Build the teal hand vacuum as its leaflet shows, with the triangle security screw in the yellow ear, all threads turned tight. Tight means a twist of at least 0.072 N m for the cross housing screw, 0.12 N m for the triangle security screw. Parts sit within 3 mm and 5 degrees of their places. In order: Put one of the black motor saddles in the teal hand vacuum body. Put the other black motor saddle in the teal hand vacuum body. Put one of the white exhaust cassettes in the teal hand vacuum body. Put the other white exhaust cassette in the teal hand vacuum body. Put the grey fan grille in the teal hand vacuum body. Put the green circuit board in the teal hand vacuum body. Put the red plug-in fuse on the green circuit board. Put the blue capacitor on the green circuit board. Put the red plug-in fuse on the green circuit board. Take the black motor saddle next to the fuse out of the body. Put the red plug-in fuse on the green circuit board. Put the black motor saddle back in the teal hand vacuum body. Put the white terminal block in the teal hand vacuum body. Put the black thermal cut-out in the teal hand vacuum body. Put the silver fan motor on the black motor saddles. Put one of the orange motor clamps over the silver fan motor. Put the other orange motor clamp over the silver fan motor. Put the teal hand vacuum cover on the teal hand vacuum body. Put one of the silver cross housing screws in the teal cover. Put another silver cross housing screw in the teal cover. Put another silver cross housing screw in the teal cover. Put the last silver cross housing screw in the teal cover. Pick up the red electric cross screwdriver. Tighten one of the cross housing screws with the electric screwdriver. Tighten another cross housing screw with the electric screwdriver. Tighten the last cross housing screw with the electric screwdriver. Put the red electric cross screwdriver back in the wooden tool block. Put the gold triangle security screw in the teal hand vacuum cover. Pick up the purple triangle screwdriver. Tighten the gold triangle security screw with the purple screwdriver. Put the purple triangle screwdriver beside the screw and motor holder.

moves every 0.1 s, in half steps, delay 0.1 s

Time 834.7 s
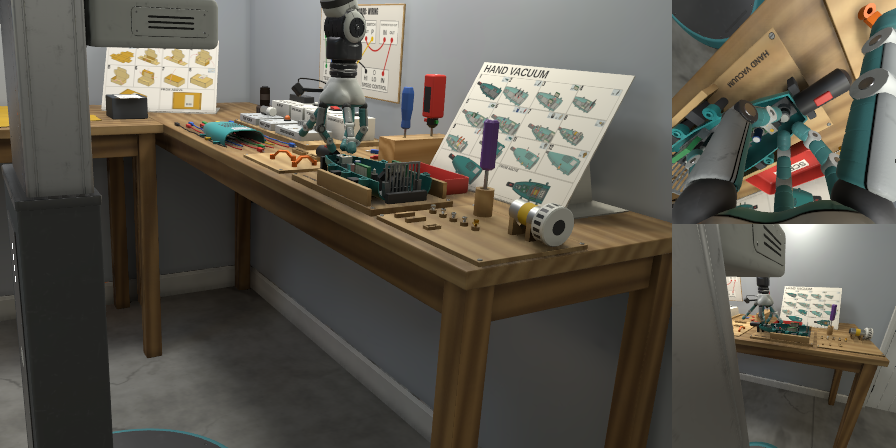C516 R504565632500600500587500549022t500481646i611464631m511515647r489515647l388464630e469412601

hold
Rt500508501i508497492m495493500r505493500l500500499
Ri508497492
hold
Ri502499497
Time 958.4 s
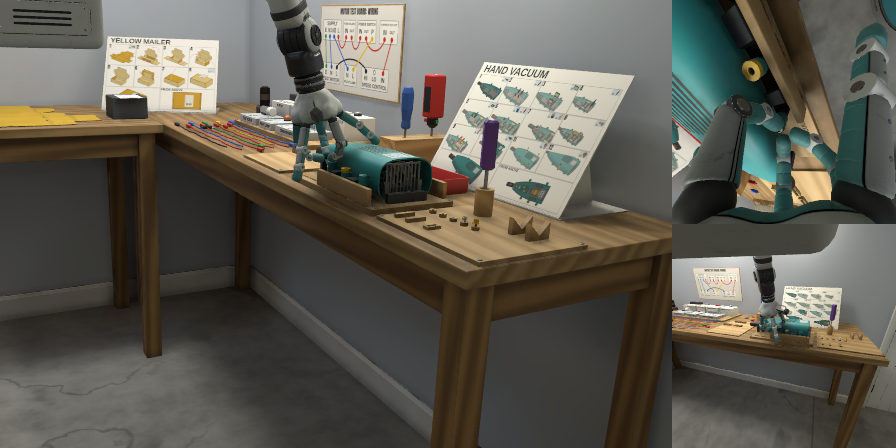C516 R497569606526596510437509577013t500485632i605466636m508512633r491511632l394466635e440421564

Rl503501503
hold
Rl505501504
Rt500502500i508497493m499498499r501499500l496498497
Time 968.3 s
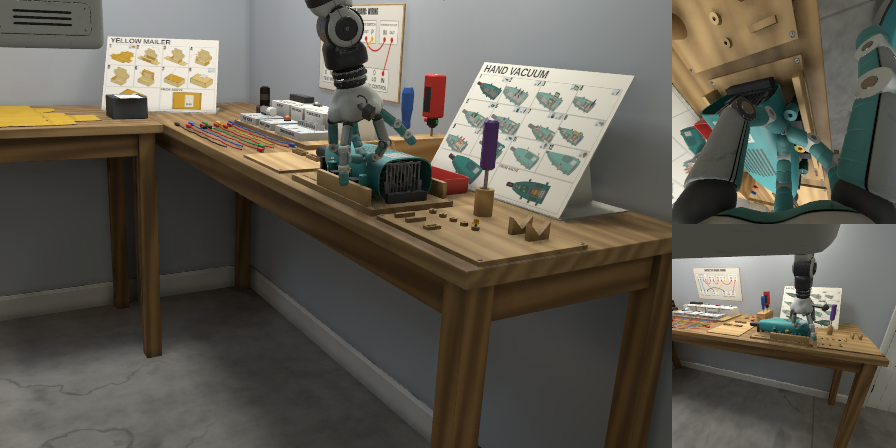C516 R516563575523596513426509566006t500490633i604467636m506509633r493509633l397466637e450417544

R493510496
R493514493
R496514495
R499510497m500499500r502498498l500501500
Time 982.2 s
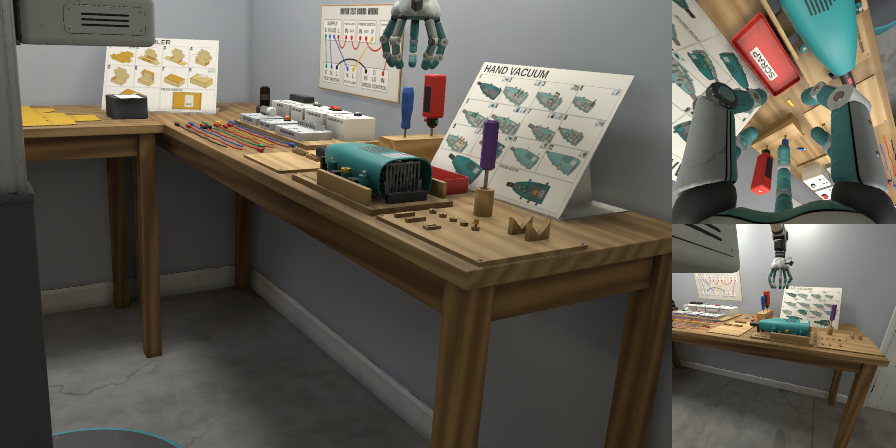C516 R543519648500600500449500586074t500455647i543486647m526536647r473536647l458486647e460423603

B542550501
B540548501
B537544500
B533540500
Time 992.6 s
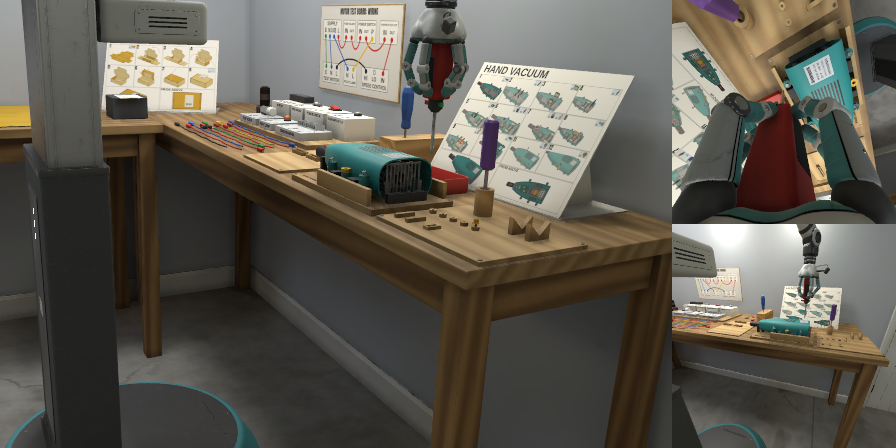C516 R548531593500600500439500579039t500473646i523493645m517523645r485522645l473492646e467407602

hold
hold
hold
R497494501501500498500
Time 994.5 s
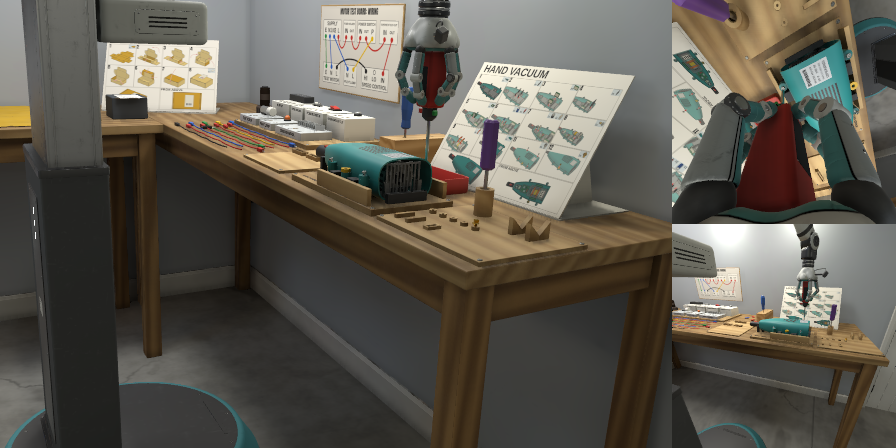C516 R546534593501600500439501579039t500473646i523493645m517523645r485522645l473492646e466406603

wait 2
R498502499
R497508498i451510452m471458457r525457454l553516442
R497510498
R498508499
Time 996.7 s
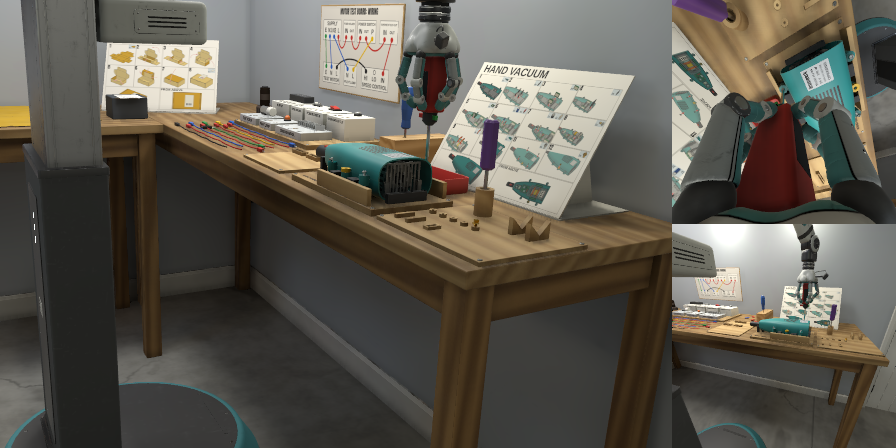C516 R546536593501600500439501579039t500473645i523493645m517523645r485522645l473492646e468408602

R497508501
hold
Ri450509452m472459459r524456454
R497510498
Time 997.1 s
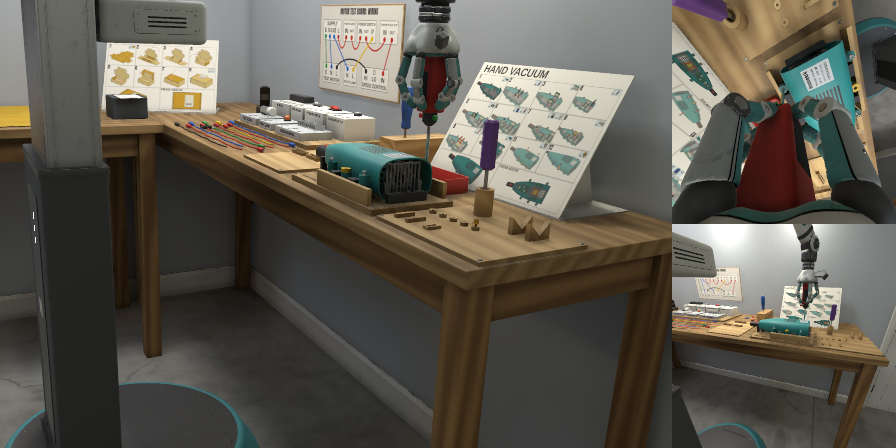C516 R546536593501600499439501579039t500473645i523493645m517523645r485522645l473492646e468408603

hold
hold
R497508501
hold
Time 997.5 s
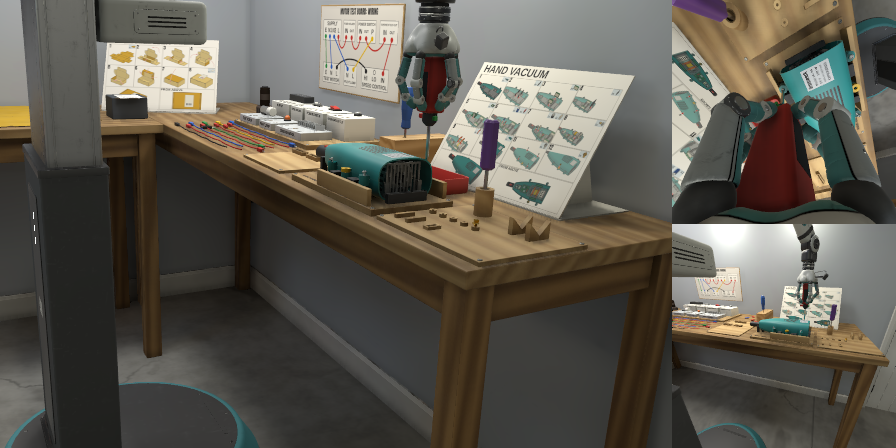C516 R546536593501600500439501579039t500473645i523493645m517523645r485522645l473492646e468408602

hold
R498510499
hold
hold
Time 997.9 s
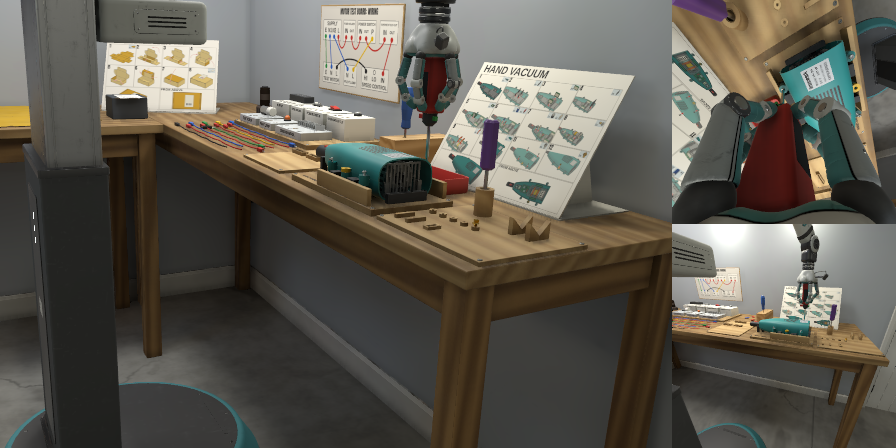C516 R546536593501600500439501579039t500473645i523493645m517523645r484522645l473492646e468408602

hold
Ri450509453m472460461r524456455
hold
hold
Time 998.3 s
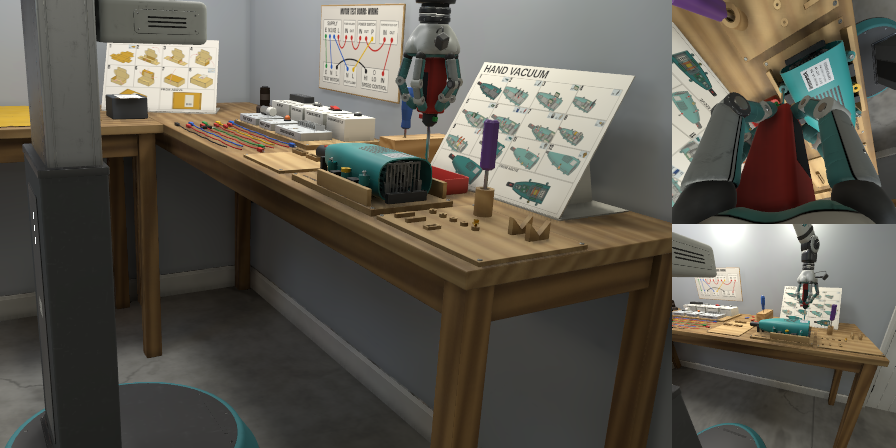C516 R546536593501600500439501579039t500473645i523493645m517523645r484522645l473492646e468408602

R496510500
hold
hold
hold
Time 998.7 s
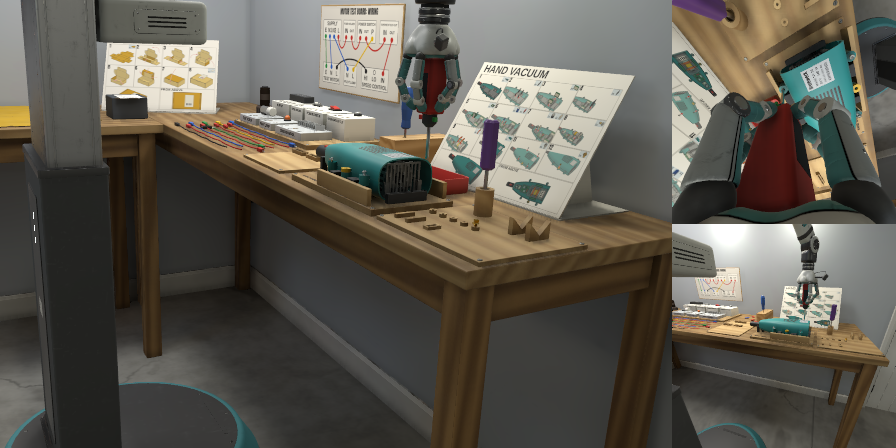C516 R546537593501600500439501579039t500473645i523493645m517523645r484522645l473492646e468408602

hold
R498508499
hold
hold
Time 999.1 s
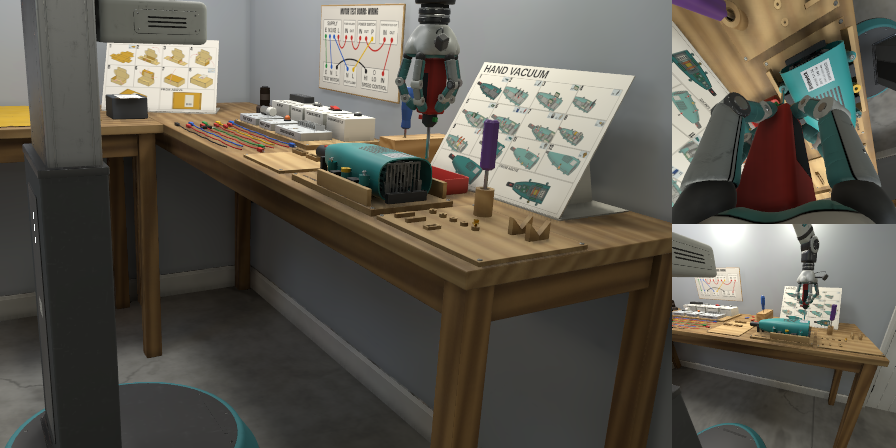C516 R546537593501600500438501579039t500473645i523492645m517523645r485522645l473493646e468408602

Rt500541466r523456455l553514441
R496510500i451510453m470462462r521455455l554513439
hold
R495508497i451513453m467464462l554511439
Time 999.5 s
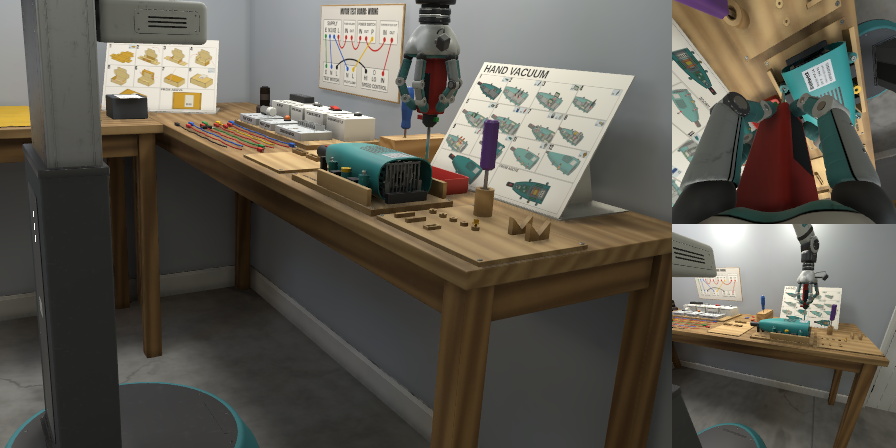C516 R546537593501600500437501578039t500472645i524489646m521520645r488523645l473494645e468408603

hold
Rm466465462r518454455l554510440
hold
R497508498500506500500i451514454l554510442
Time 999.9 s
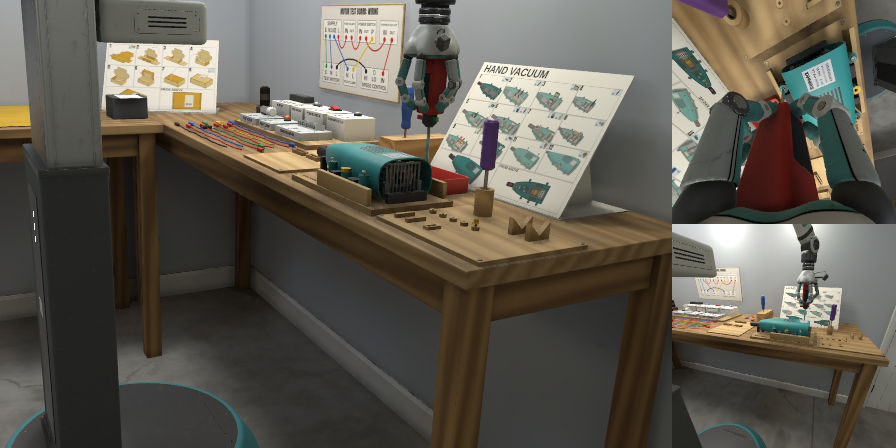C516 R546537593501600500437501577039t500472645i524490646m520521645r488523645l473494645e468408602

Rr517453455l553510443
hold
Rm466466463l554509443
hold
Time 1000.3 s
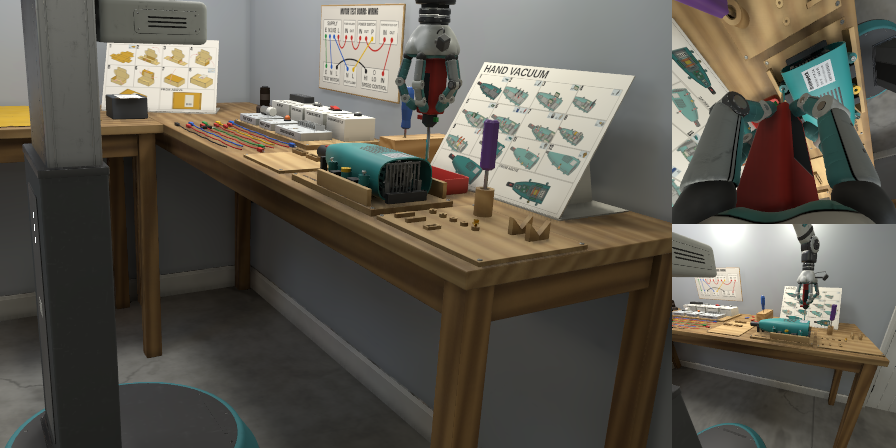C516 R546537593501600500437501578039t500472645i524490646m520521645r488522645l473493645e468408602

hold
Ri451515454m465466463l553508445
hold
hold
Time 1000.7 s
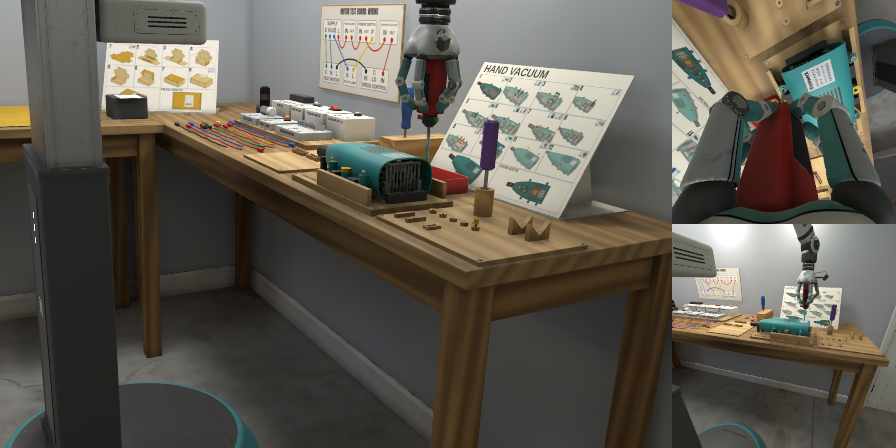C516 R546537593501600500437501577039t500472645i524490646m520521645r488522645l473493645e468408602

R497510498
Rm464467462l553507446
hold
hold
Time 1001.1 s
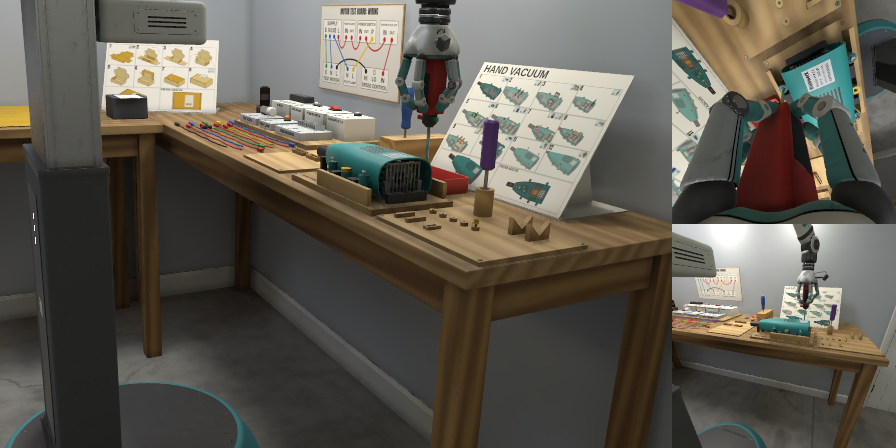C516 R546537593501600500437501577039t500472645i524490646m519521645r487522645l473493645e468408602

hold
R497504498500504500500i452515453
R497500498500502500500
R497498498501500498500
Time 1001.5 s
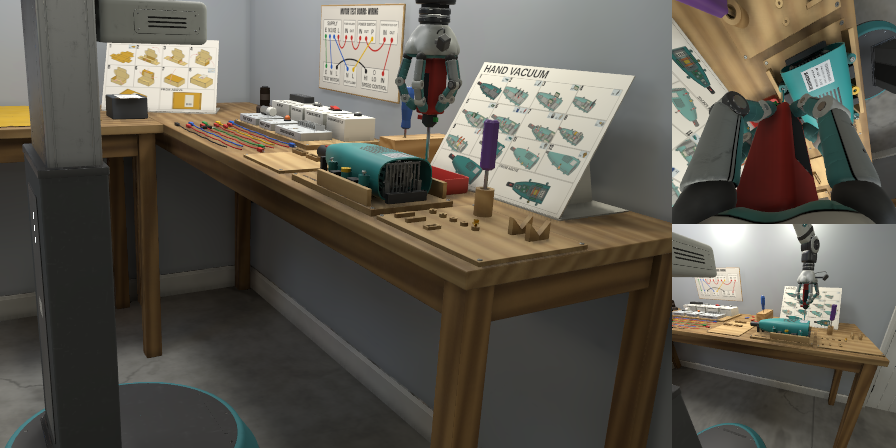C516 R546537593501600500436500576039t500472645i524491646m518522645r486522645l473492645e468408602

R498496499499496497500
R498494499498492499500
R498494499500492500500
R498494499501492498500
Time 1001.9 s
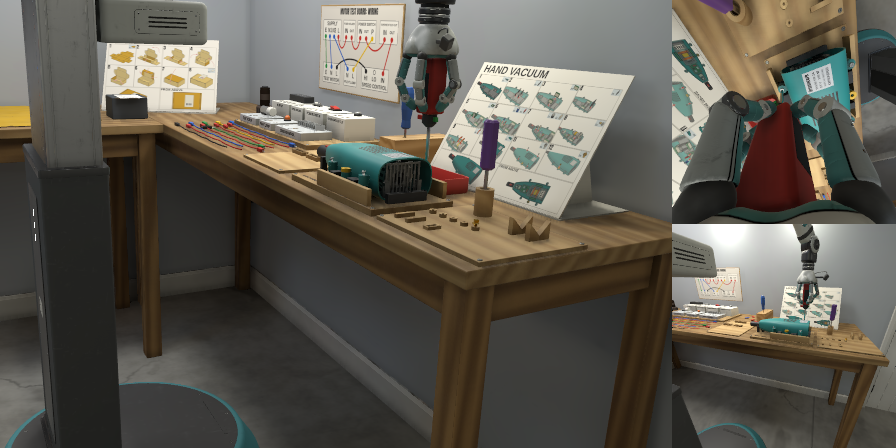C516 R545537593500600500430500571039t500472645i523492646m516523645r484520645l473489646e468408602

R498494499501490498500t501543466i452513453l553512446
R500494500501490498500
R500494500501490498500i452511454m471464464r523458456l554515446
R500494500501490498500
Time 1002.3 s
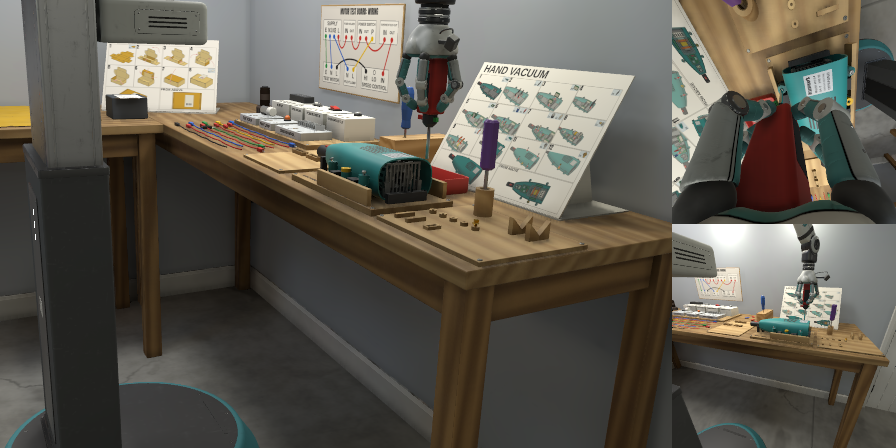C516 R545537593500600500423500563039t500471645i522494645m512524645r480518645l472487646e468408602

R500494500501490498500i453509454m474463464r526459456l554518446
R499494502501490498500
R499494502501488498500i453507455m477462465r528460457l553521446
R499494502501488498500
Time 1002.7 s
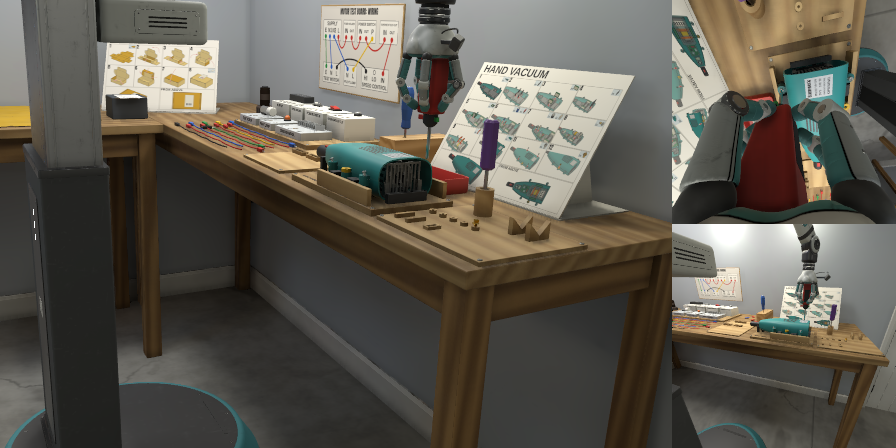C516 R545537593500600500417500556039t500471645i521495645m509524644r478517645l471485646e468408602

R499494502501488498500i453505455m479461466r529461457l553522445
R497494501501488498500
R497494501501488498500m480461466r530461457l553522445
R497492501
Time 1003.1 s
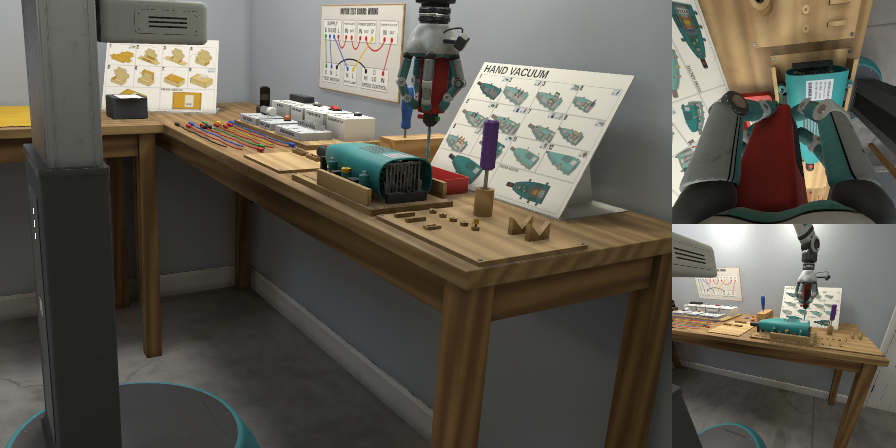C516 R546536593501600500412501548039t500471645i521495645m510524645r479517645l471486646e468408602

R497490501i452504454m480461466r530462457l553523445
R498488499
R498490499i452503454m481460466
R497492501
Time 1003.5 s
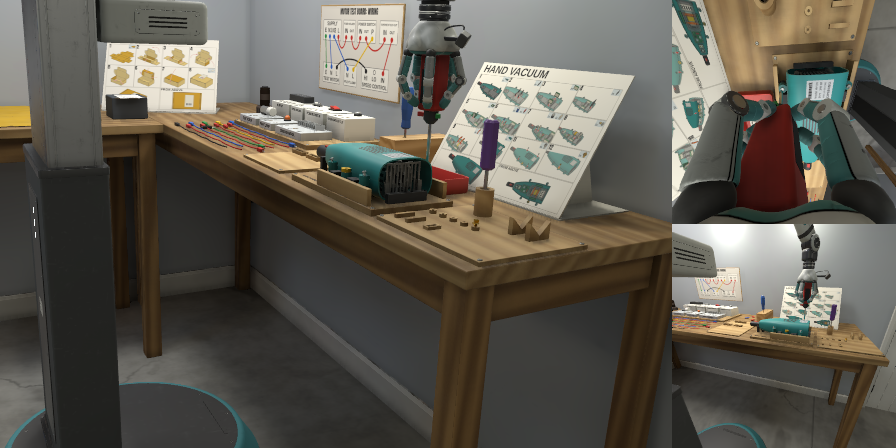C516 R546535593501600500412501547039t500471645i521495645m511523645r479518645l471487646e467407602

hold
hold
Rt499543466m481460465r530462457l553523444
hold
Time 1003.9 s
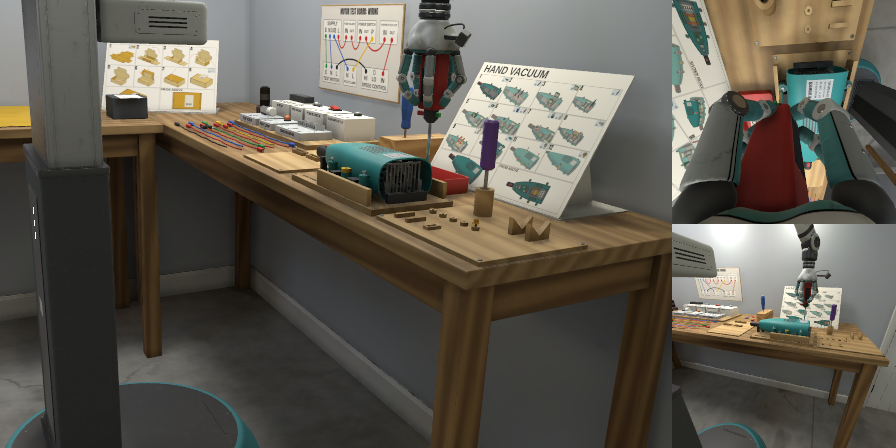C516 R546535593501600500412501548038t500471645i522494645m512523645r480518645l471488646e467407602

R497494498t499543466l553523442
R491478492501504498500t499543465l554522437
R483460482501508498500
R466454467500514500500t499544465r527460456l554519438
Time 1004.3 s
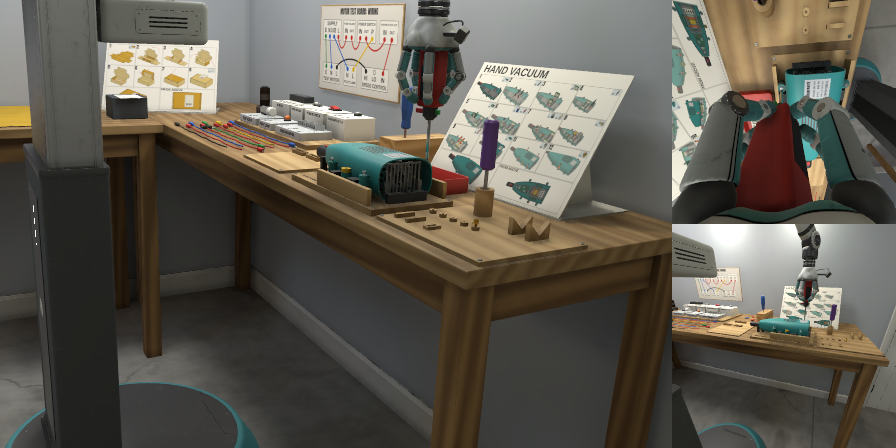C516 R544531591502600501414501550038t500472645i522492645m516522645r484520645l472491645e464404602

R451458453500520500500t499543466i451507454r526459456
R435468441500526500500
R423478438500530500500
R419496448500530500500
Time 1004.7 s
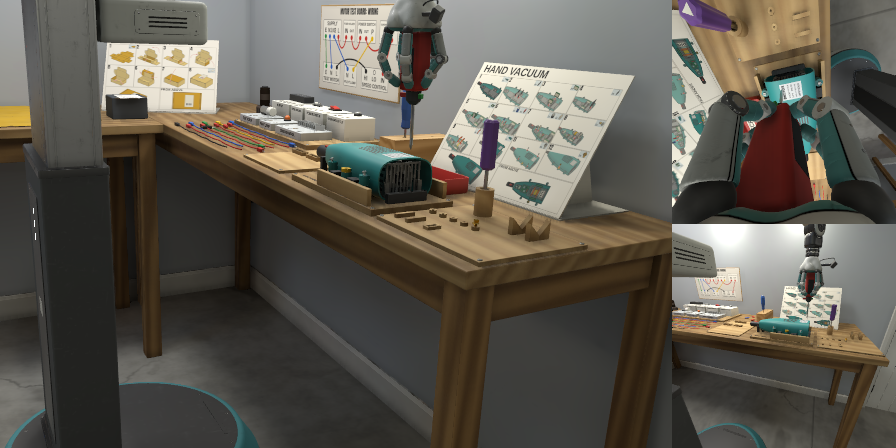C516 R531524579502600500424501565038t500472645i522492645m516521645r484520645l472490645e454396597

R423510462500526500500
R433522482502520501500
R445526497500516500500
R460524504499512502500
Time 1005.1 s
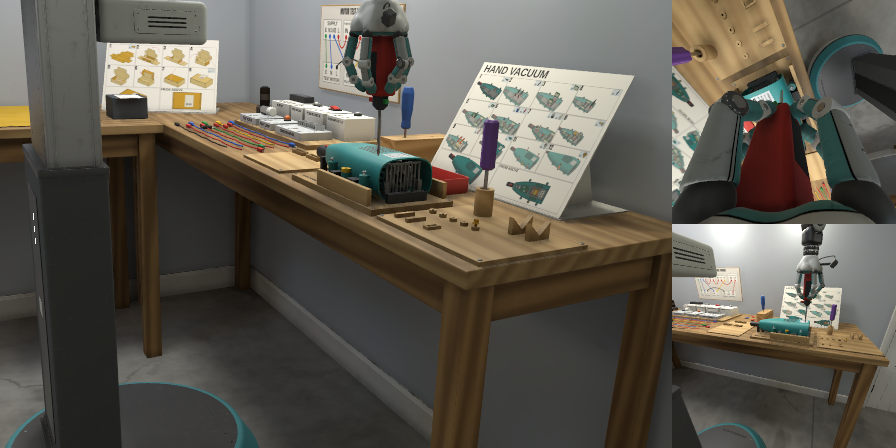C516 R517529574502600501436501577038t500472645i522492645m516521645r484520645l472490645e448393595

R472518507499506502500t499543466l554519438
R485510505500502500500t499543466m477462465
Rt499543466
Rt499543466
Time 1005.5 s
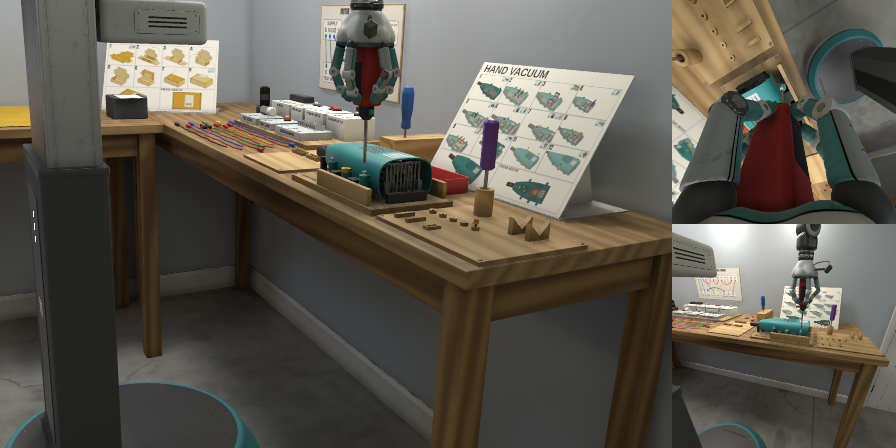C516 R513532575502600501439501579038t500472645i522492645m516521645r484520645l472490645e448393595

Rt499543466
R499498502t499543466m477462466
R500508504499500502500t499543466r525459456
R501518506t499543466
R502518504t499543466l555518438
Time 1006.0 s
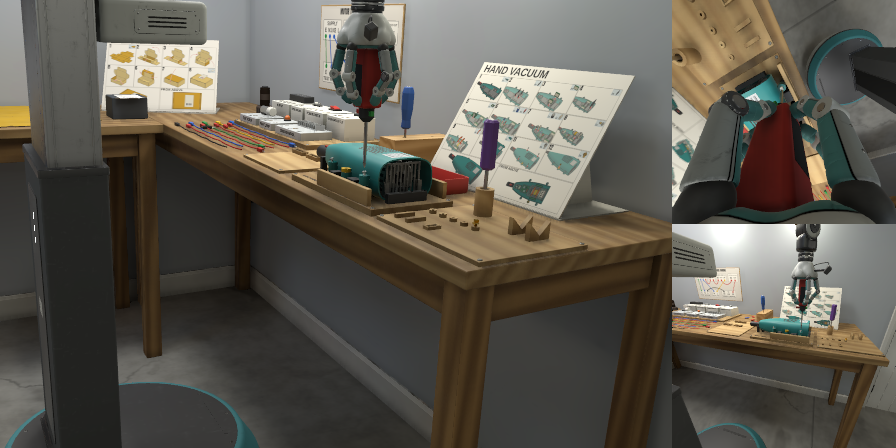C516 R514535576501600500439500579038t500472645i522492645m516521645r484520645l472490645e450394595

R499512502t499543466
R497510501t499543466i451507454l555518437
Rt499543466l554519438
R499508502t498543466l554519439
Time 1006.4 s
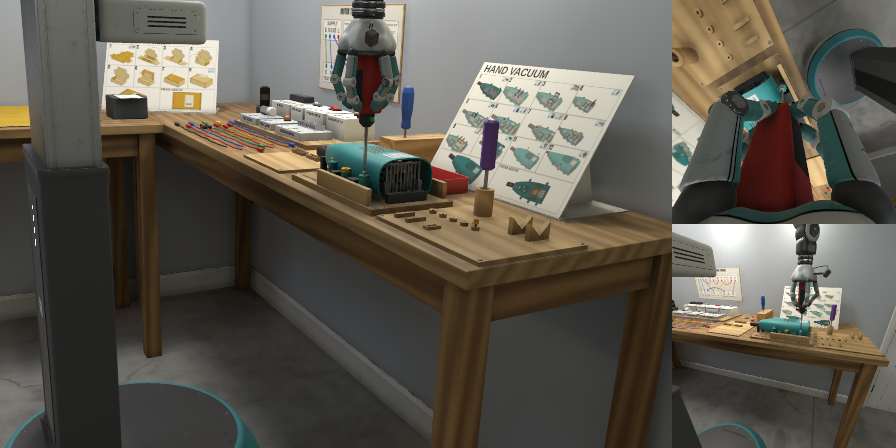C516 R514536576501600500439500579038t500471645i522492645m516521645r484520645l472490645e451395595

Rt498543466
Rt498543466
R498506499500500500500t498543466
Rt498543466l554518438
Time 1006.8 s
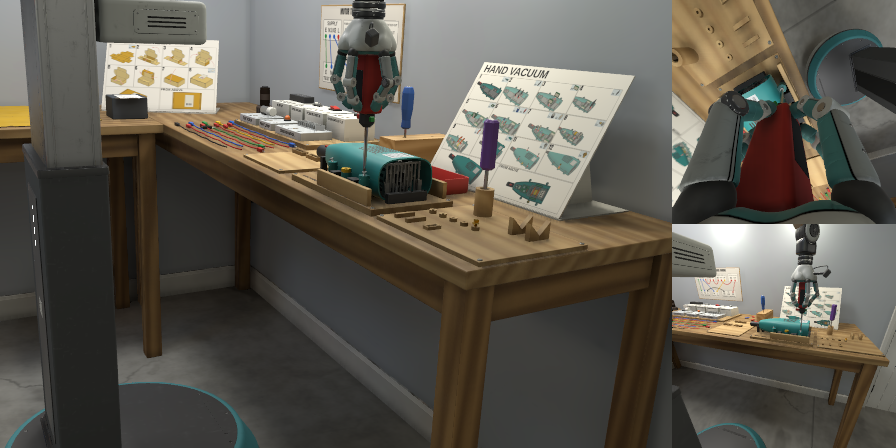C516 R514536576500600500439500579038t500472645i522492645m516521645r484520645l472490645e451395595

R497506501t498543466l554518439
R497508501t498543466
Rt498543466l554518440
Rt498543466i452507455m478462467
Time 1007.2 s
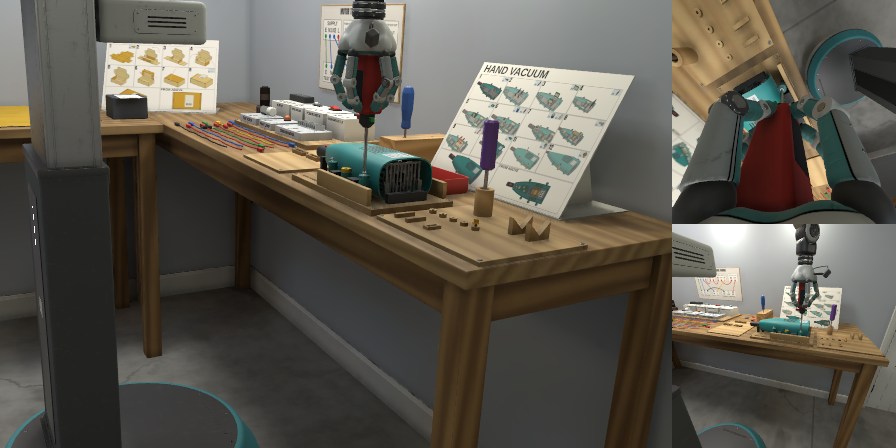C516 R514536576500600500439500579038t500471645i522492645m516521645r484520645l472490645e451395595

Rt498543466
Rt498543466
Rt498543466l554519439
Rt498543466
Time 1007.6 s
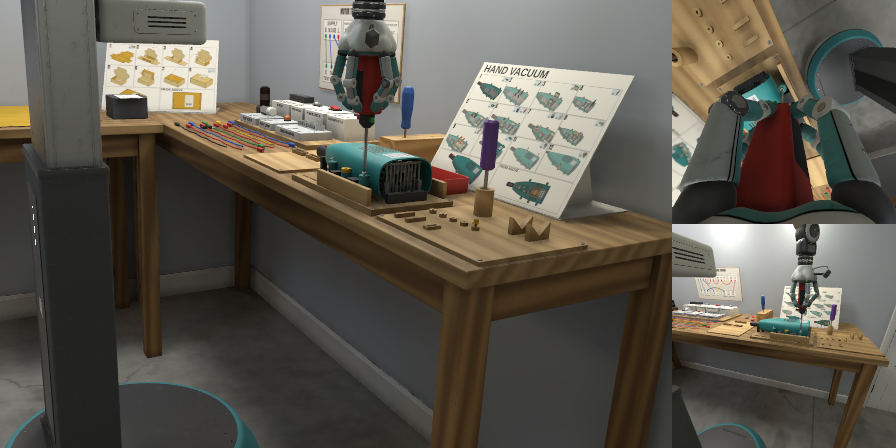C516 R514536576500600500439500579038t500471645i523492645m516521645r484520645l472490645e452395595

Rt498543466
Rt498543466
Rt498543466l555518438
Rt498543466
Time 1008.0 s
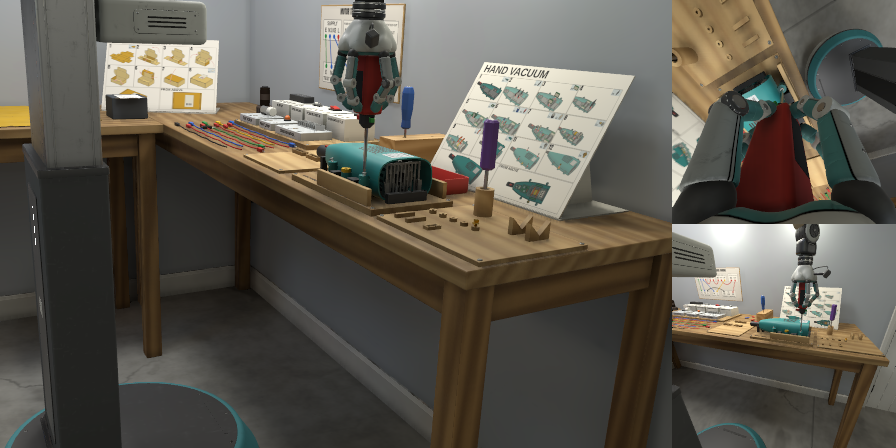C516 R514536576500600500439500579038t500471645i523492645m516521645r484520645l472490645e452395595

Rt498543466l554518439
Rt498543466
R497506501t498543466
R497508501t498543466
